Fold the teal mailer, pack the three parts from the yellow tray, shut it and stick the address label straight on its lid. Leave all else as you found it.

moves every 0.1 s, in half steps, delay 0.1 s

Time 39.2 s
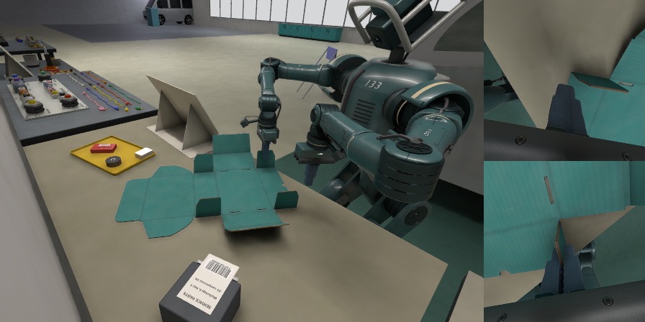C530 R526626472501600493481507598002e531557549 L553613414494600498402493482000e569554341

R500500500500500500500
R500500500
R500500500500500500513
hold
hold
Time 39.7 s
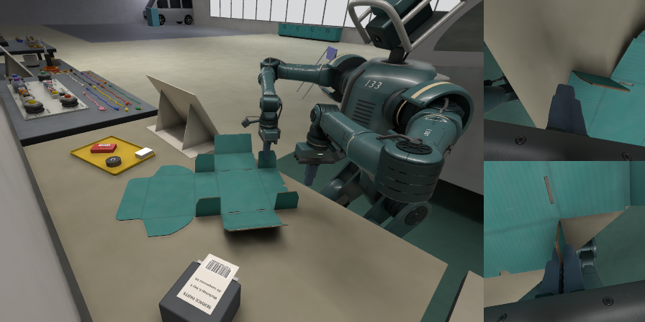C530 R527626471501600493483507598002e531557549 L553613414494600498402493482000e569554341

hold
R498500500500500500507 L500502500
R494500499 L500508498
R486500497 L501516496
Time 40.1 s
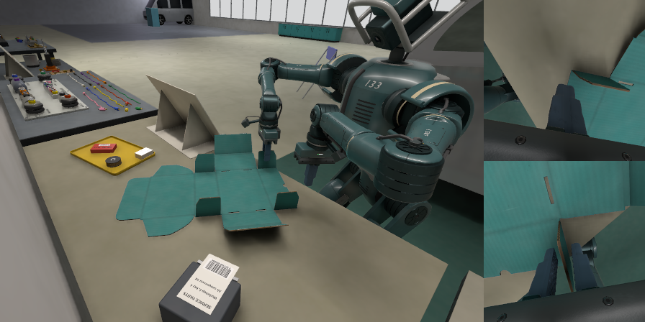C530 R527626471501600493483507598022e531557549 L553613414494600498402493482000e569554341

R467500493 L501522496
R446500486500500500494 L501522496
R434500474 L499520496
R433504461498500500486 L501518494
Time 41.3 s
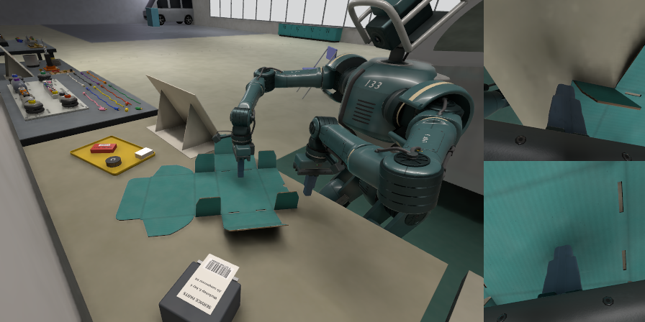C530 R503631445502599490483510598000e523562522 L553621413494600498402493482000e570559340

hold
hold
R502518502 L494510501
R501534504 L488520499
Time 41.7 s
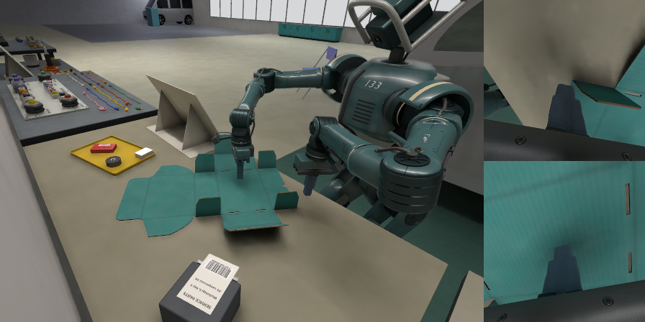C530 R502631444501599490483510598000e523563521 L553621413493600498402493482000e570559340

R499534504 L488520499500502500500
R500522502 L490512500
R500516500 L490506500
L488502497
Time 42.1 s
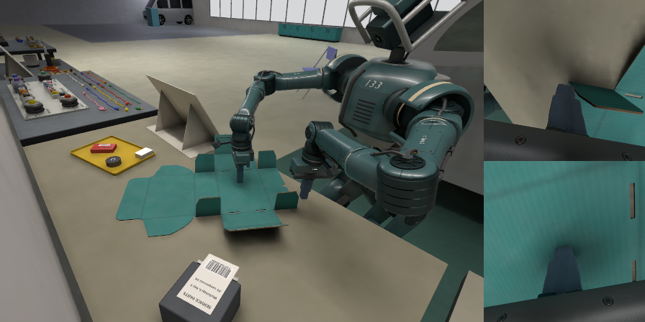C530 R502636445501599489483511598000e524565521 L550625413493600498402493483000e570560340

L486494497
L486486497
L484482497
L478480495
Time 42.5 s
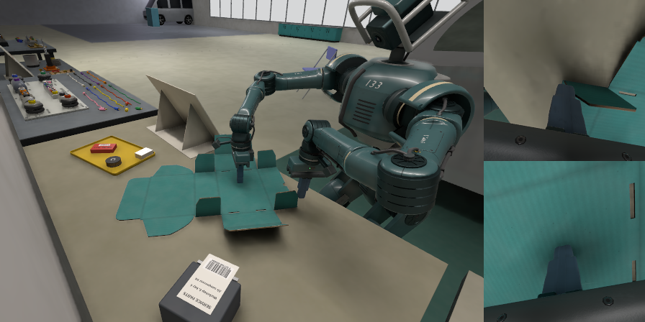C530 R502636445501599490483510598000e524565521 L547622412494600499402493483000e570559340

L472476496e498482500
L466476495e496476501
L460478494e496480501
R502516502 L455480490
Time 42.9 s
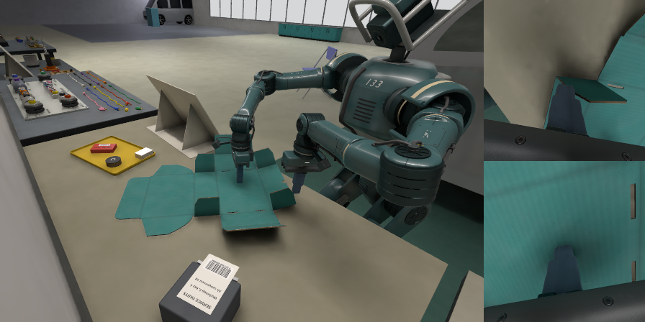C530 R502636445501599489484511598000e524565521 L543618411494600499402494483000e569556341

L445484488
L441492489
L437502488
L439510487
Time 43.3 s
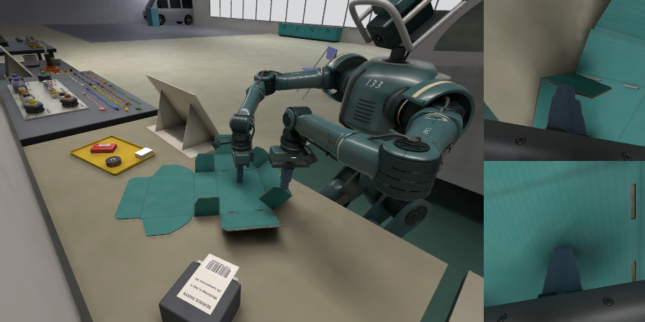C530 R502636445501599489484511598000e524565521 L530613409493600499402493483000e567554342

L449518489
L467520493
L506508499
L534492503
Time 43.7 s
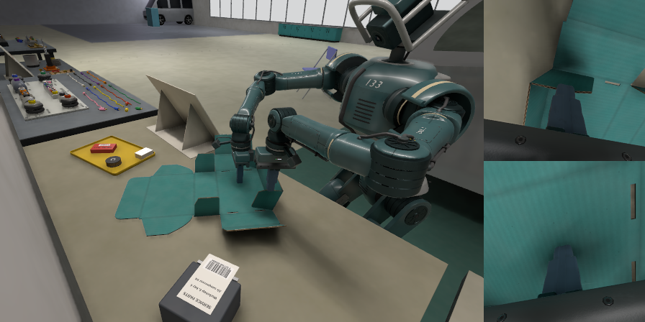C530 R502636445501599489484511598000e524565521 L523614408493600499402493483000e565554344

L507470497500500500500
L457456491
L421470485499500504500
L401492483498500508500
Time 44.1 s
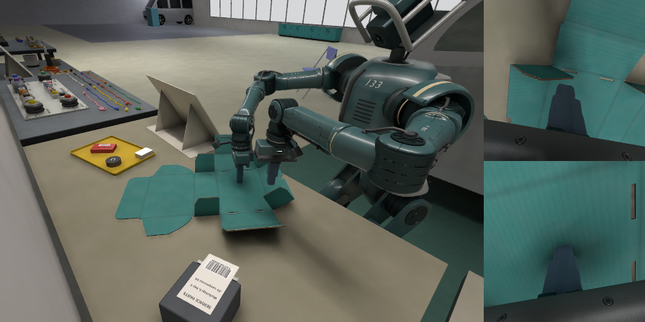C530 R502636445501599489484511598000e524565521 L521607407492600499402492483000e566552344

L396502482498500508500
L394504481498500508500e470496533
L394506481498500508500
L392506481498500508500
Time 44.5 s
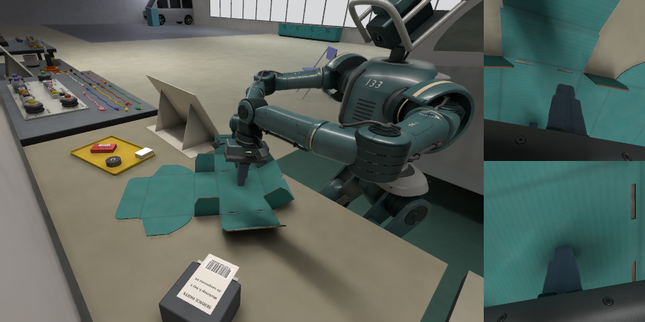C530 R502636445501599489484511598000e524565521 L498607403487599498402487482000e560551350

L392506481498500510500
L394510481498500510500
L402526481
L414542483499500504500
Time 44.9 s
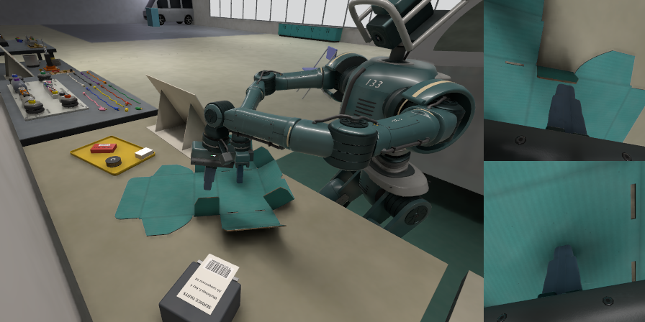C530 R502636445501599489484511598000e524565521 L475609399482598497403481482000e551553361

L441558489499500504500
L468564497
L487556501
L497540503
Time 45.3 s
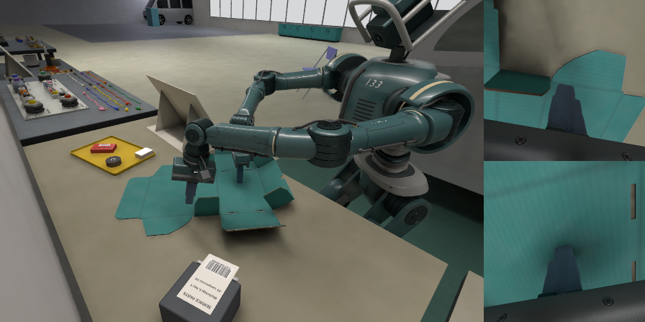C530 R502636445501599489484511598000e524565521 L464622397480598496404480482000e546561374

L499522504
L500510502
hold
hold
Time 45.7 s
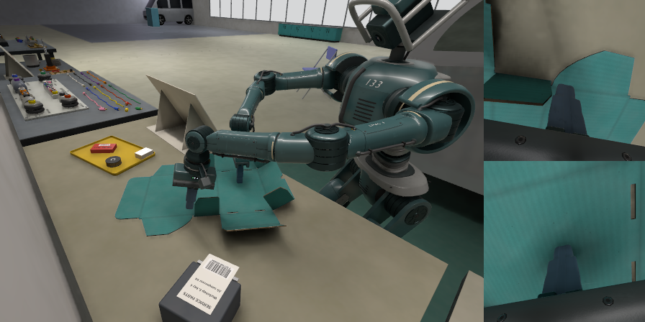C530 R502636445501599489484511598000e524565521 L464624398480598496404479482000e546562374

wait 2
L501502504500502500500
L504502509500504500500
L505502507
L506500501
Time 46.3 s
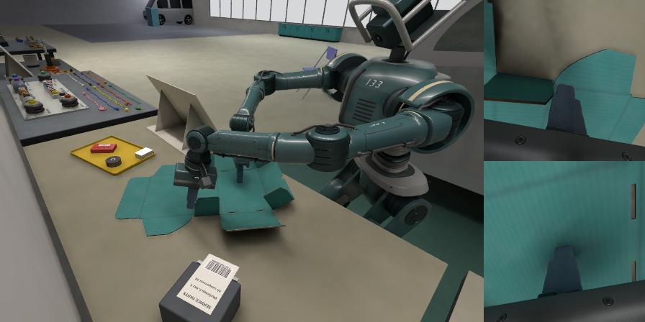C530 R502636445501599489484511598000e524565521 L465624399480598497403479484000e546562374

L508492500
L512486501500500500500
L518482504
L522478505500500502500
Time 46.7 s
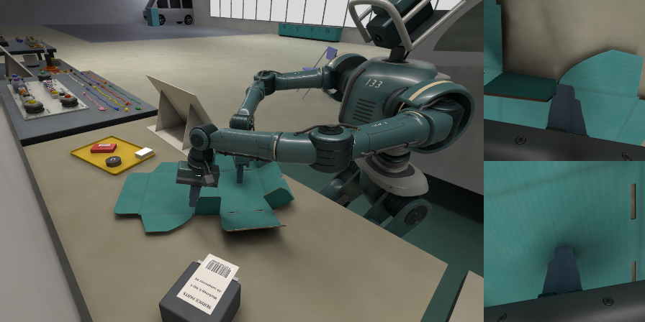C530 R502636445501599489484511598000e524565521 L467622399479598497404479484000e547561371

L527476506
L535474508500500500500
L543478509500500500500
L551480509500500502500
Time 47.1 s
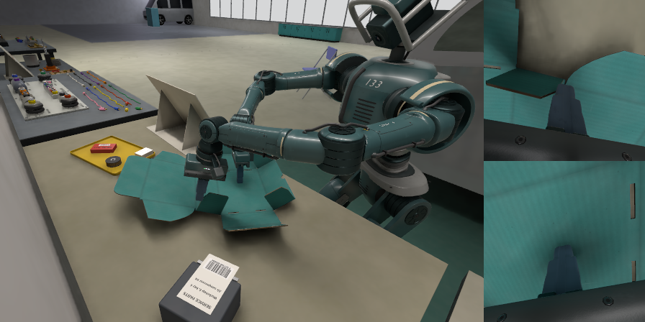C530 R502636445501599489483511598000e524565521 L473617400477597496404477484000e550558364

L559488511
L565498510500500500500
L567508510501500494500
L565514510503500486500
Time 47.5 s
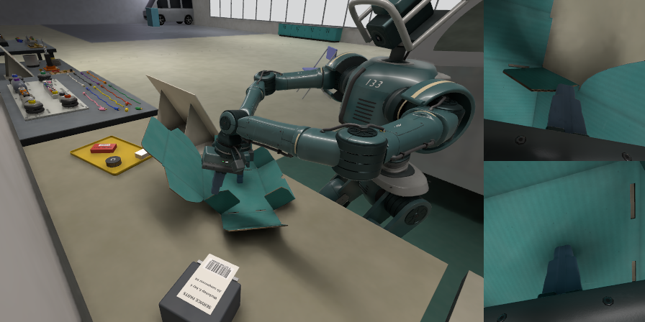C530 R502636445501599489483511598000e524565521 L484613402474596495405473484000e555555355

L556514506504500482500
R501512504 L542510505504500480500
R501490504 L522506503
R500460502 L508504502
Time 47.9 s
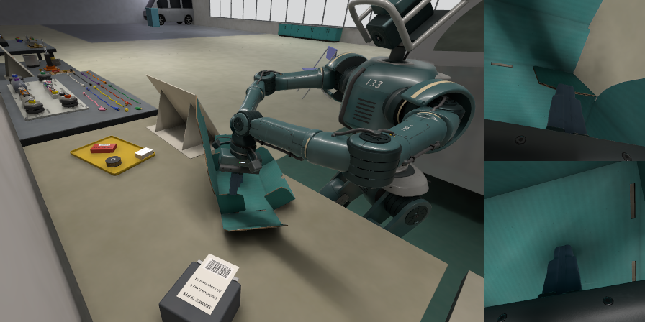C530 R502636445501599489483511598000e524565521 L496615403484599498403484484000e558555352

R500426500
R505408503
R522414519502500500500
R543428536505502503500
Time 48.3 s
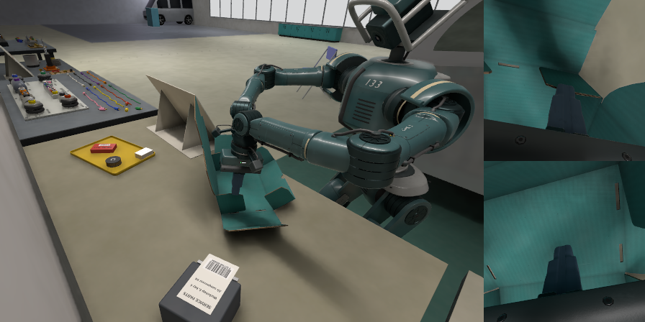C530 R503622445501599490483510598000e523558523 L497615403486599498402486484000e558555351

R561444548509502506500e510450547
R572458556509502508500e514458550 Le497494503
R575472559509502508500
R577484560509502506500
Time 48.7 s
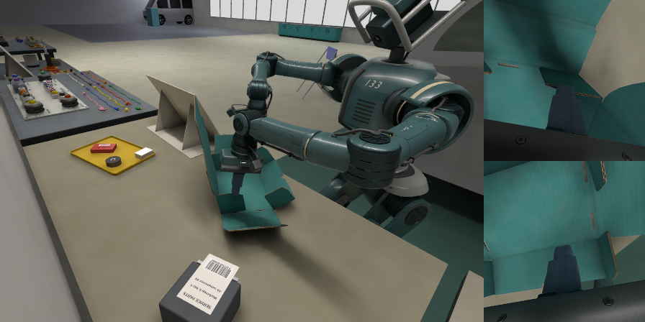C530 R515609456496600495484505599000e525548533 L497615403486599498402486484000e558555352

R576512555
R570538548
R541550537
R503544523
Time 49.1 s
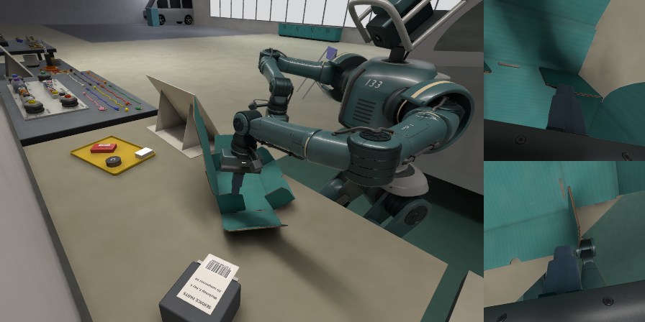C530 R531611468493600499485500599000e529548543 L497615404486599498402486484000e558555352

R458520505
R424494492 L500504498498500498512
R417496488e494490482
R424512490e492502480 L500504500500500498523
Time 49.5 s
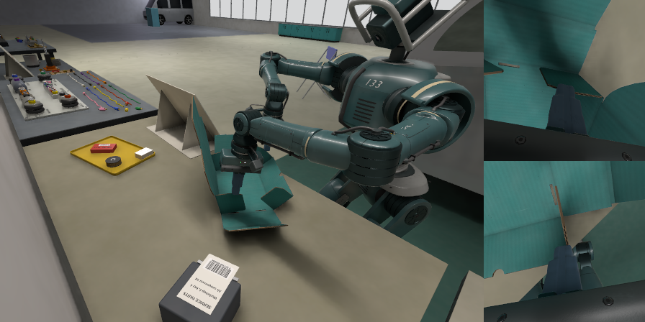C530 R524614470493600499485500599000e529550545 L497615403486599498402486484000e558554352

R442520492e493508484 L504504501
R460522495e495508487 L508504502501500496540
R480516498e497508495 L514502501502500492540
L518502502502500490540
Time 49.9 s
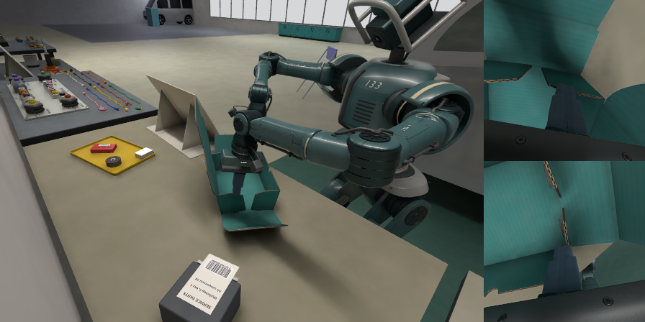C530 R512616468493600499485500599000e528550542 L498615404488599498402487484003e558555352

R498508500 L522502503502500490540
L524504503500500490540
L522502505500500490540
L520502504502500490538
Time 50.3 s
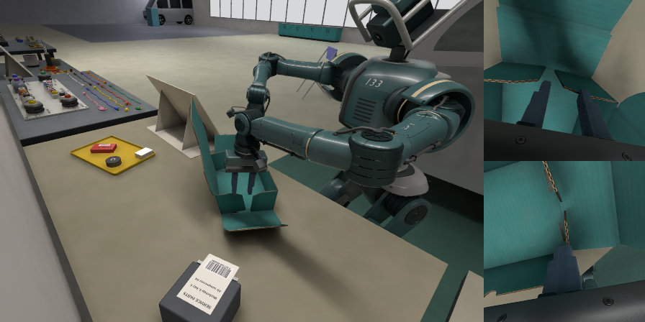C530 R511616467493600499485500599000e528551542 L503615404494600499402494484039e559554351

L516502503502500492500
R500504500 L512504503501500494500
R500482500 L506504501501500496500
R493460505
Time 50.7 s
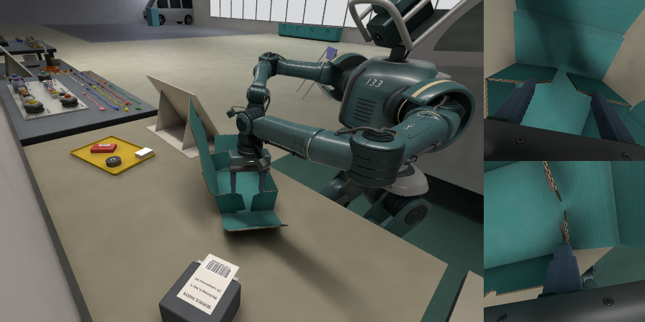C530 R511616467493600499485500599000e528551542 L506614405499600500401499484075e559554351

R475458531
R461468559
R451478575
R450482579
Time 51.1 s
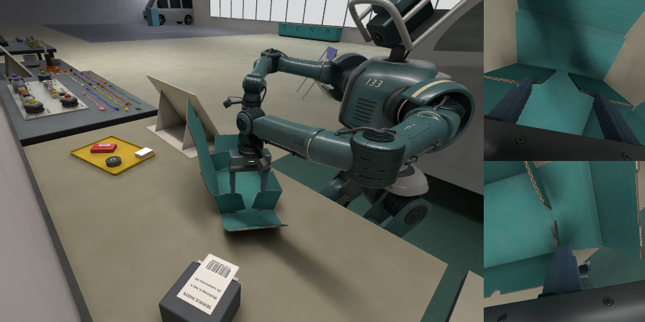C530 R506609474493600499485500599000e531548547 L507614405499600500401499484077e559554351

R455488576496500499500
R463494568490500498500
R474502554481500494500
R485506540472498490500
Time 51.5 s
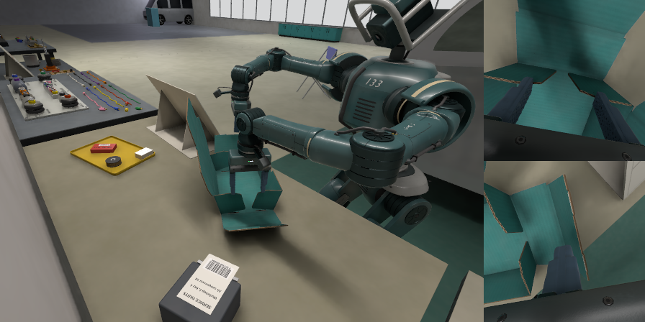C530 R496606491494600495485505599000e537548559 L507614405499600500401499484077e559554351

R493508533468498489500
R495508532467500491500
R496510530467500491500
R496510528472498490500
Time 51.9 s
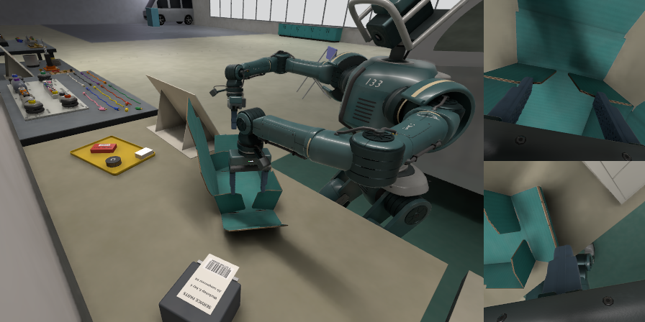C530 R494607499502596471485529595000e545553569 L507614405499600500401499484077e559554351

R496506518483498494500
R497502505494500499500
hold
R500500498
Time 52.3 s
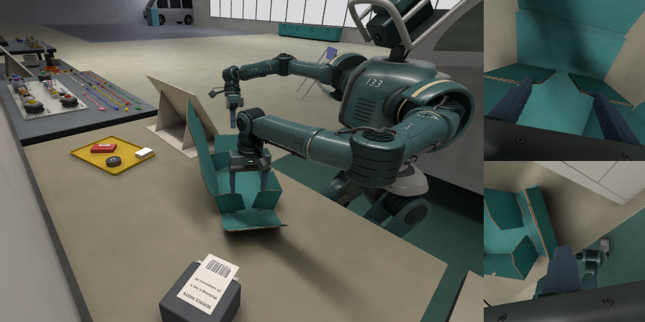C530 R493608503506591458486542589000e549556572 L507614405499600500401499484077e559554351

R500504498
R500520490498500500500
R500536480494498499500
R499546475494498499500
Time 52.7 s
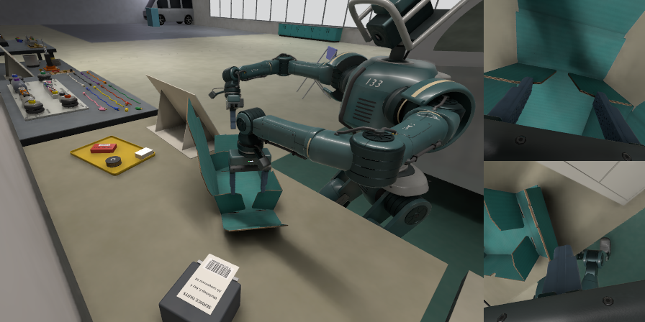C530 R493609502506590458486543589000e549557572 L507614405499600500401499484077e559554351

R500550473494498499500
R501550476494498499500
R501546476494498499510e490512490
R502530474494500499508
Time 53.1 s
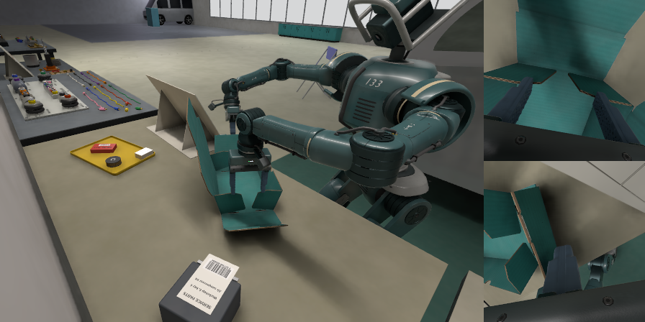C530 R494620496508588453485547587000e547561570 L507614405499600500401499484077e559554351

R502512474496500499520
R503496476
R502486480500500500528
R504480474
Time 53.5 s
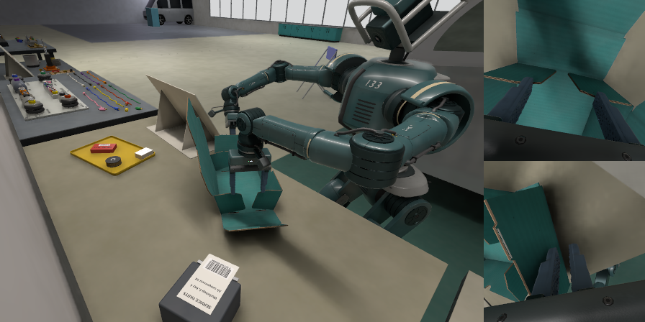C530 R494623491509587451485550585018e545562567 L507614405499600500401499484077e559555351

R503478468500500500523
R503482466
R503486466500500500521 L500508500500500498491
R505490460 L504512501
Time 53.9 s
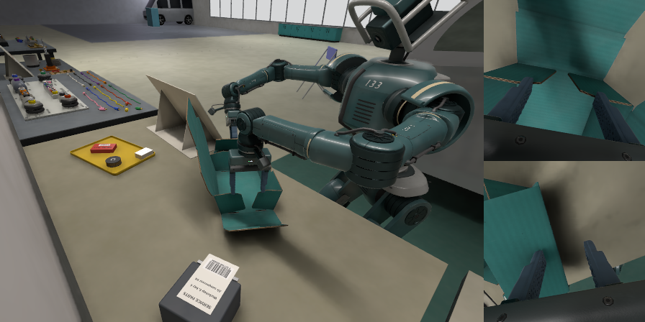C530 R495619485509587451485550585050e542561565 L507614405499600500401499484077e559555351

R506492454500500500515 L508516502500500498479
R506492454 L505518503
R506492454 L503518505500500500485
R506498452 L500520508
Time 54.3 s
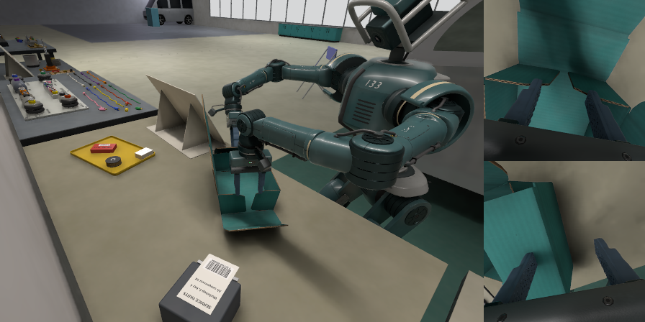C530 R497617476509587451485550585074e539561561 L507615405500600500401500484056e559555351

R508502453 L500520508500500500490
R507504457510500502500e477488464 L501520506
R507506459522500505500e468474450 L501518506
R506504464530500504500
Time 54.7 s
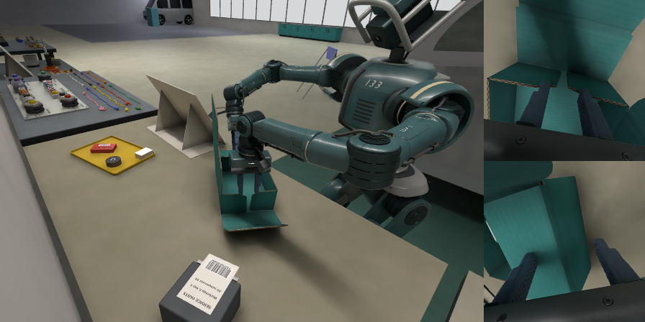C530 R498616466508588453485547587074e534560554 L507617407500600500401500484036e558556351

R504504472534500503503
R501500478534500505500
R500504482533500507497
R494516489528502514500
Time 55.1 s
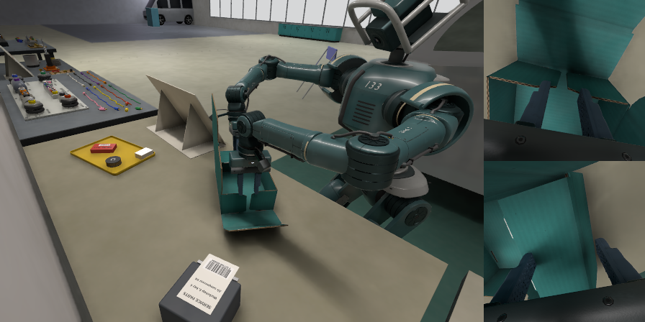C530 R500617459505597476483525595077e528553541 L507617407499600500401499484036e558557352

R489528496522502523492
R484532499518502529500
R480530500514502532489
R475530503504500529500
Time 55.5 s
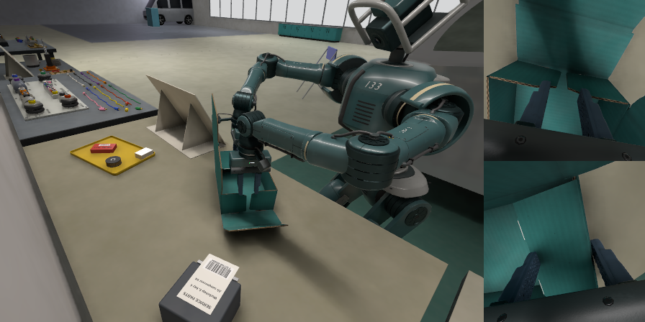C530 R498621458489599494483504598065e525550532 L507617407499600500401499484036e558557352

R472530498496498528485
R471530502495500525500
R474528498493498523490
R475526503496498518490
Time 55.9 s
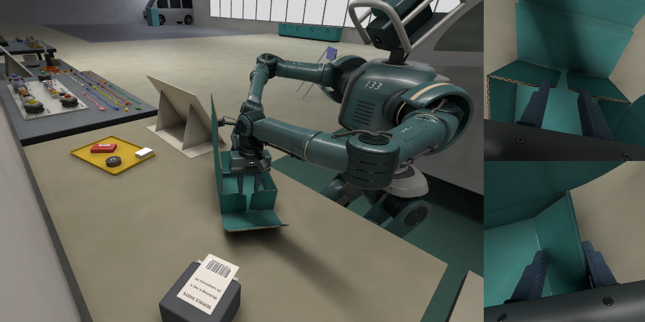C530 R493626460468595495483499599044e525551532 L507617407499600500401499484036e558557352

R478522506497500512476
R484520509
R488518508500502502490
R491518504502502502490
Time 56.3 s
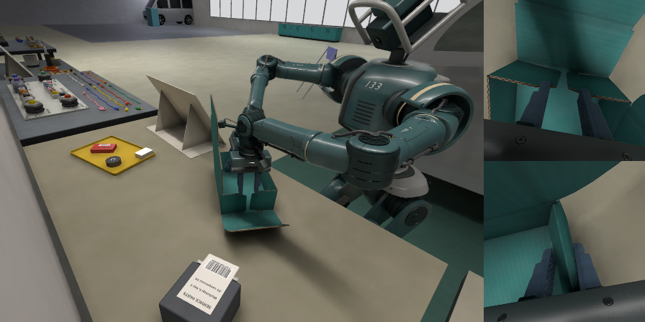C530 R489629461459591492482501598021e526553534 L507617407499600500401499484036e558557352

R491518504502502500490
R495520503502500500489
R496522499502502500500
R497522497
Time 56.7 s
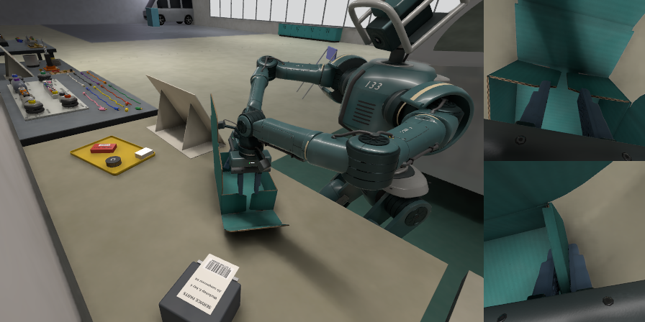C530 R488631463459591492482500598012e526553535 L507617407499600500401499484036e558557352

R497522497502502500496
R497522497502502498496
hold
hold
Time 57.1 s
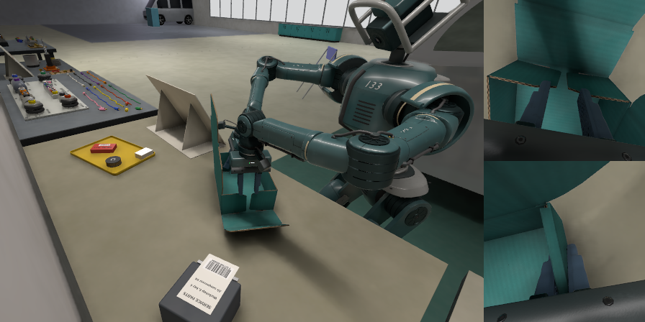C530 R488631463458590492482500598009e526554535 L507617407499600500401499484036e558557352

R496524501508502500500
R497528505514502501505
R497534505
R495530505
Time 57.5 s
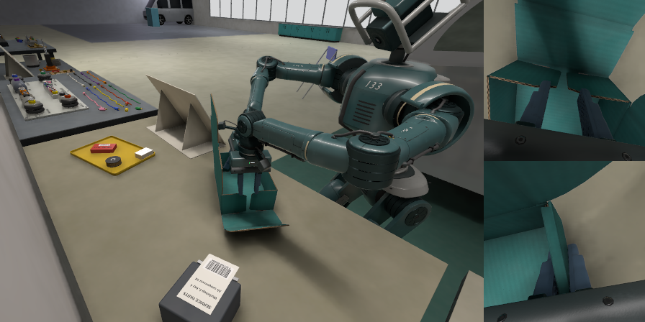C530 R488632463458591495482497598014e525554534 L507617407499600500401499484036e558557352

R495530503504502501500
R495532503504502501500
R495534503
R495534503
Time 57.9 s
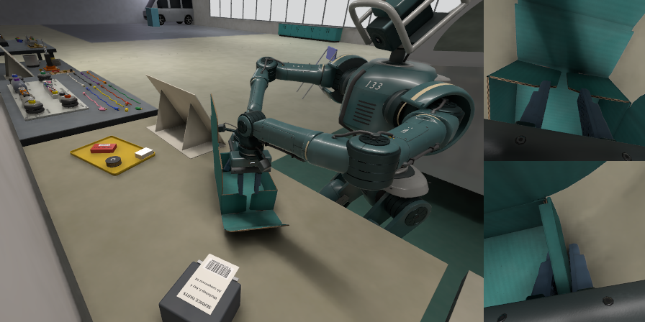C530 R488633463458591497482495598014e525554533 L507617407499600500401499483036e558557352

R493534503
R493536503502502502503
hold
hold
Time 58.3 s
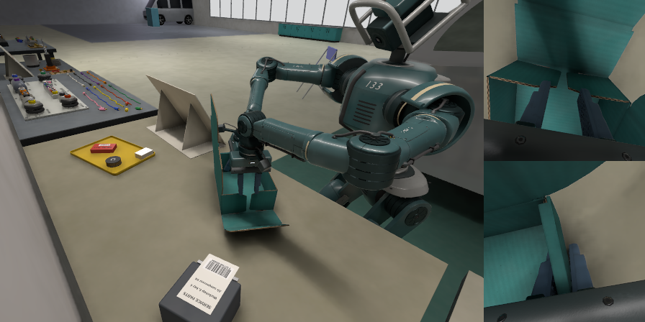C530 R488633463459591497482495598017e525554533 L507617407499600500401499483036e558557352

hold
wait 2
R494526501499502504504
R492516500497502503515
R492504498495502503500
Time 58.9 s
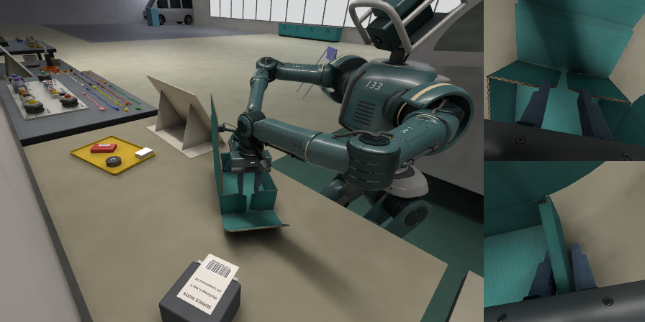C530 R488633463460592496482496598023e525554533 L507617407499600500401499483036e558557352

R493494496493502503500
R495494497493502503500
hold
R498500502
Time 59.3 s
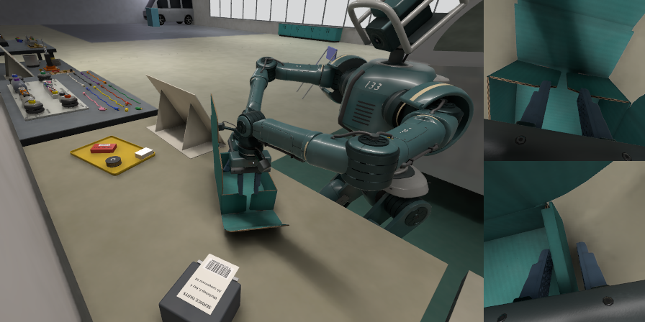C530 R488632462459591493483500599032e525554535 L507617407499600500401499483035e558557352

R498500502
hold
hold
R498510500 L503490495500502498495
R498520500 L504468489500506500491
